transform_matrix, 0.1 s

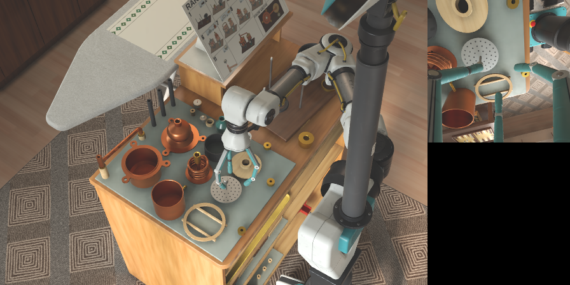R 392 -70 126, -8 23 -97, -73 64 22, 65, tips 0 -39 199, 34 19 200, -34 19 200. Base. Camera -146 678 1615, 37 -45 -81, -81 -58 -4
matrix: -0.673 -0.735 -0.083 0.392 -0.730 0.643 0.232 -0.070 -0.117 0.217 -0.969 0.126; gripper: 0.065; thumb: 0.000 -0.039 0.199; index: 0.034 0.019 0.200; middle: -0.034 0.019 0.200
base: 0.000 0.000 0.000

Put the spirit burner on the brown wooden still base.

matrix: -0.758 -0.649 -0.061 0.404 -0.642 0.727 0.242 -0.144 -0.112 0.223 -0.968 0.138; gripper: 0.066; thumb: 0.000 -0.039 0.200; index: 0.034 0.020 0.200
